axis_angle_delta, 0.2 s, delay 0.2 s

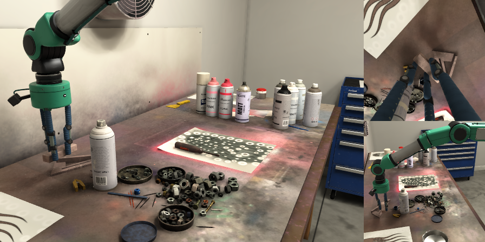R 790 647 88, 0 0 -100, 67 74 0, 38. Camera -89 529 433, 92 -26 -29, -27 -96 1

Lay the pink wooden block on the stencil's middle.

position: 2.1 -5.6 -0.1; gripper: 2.8
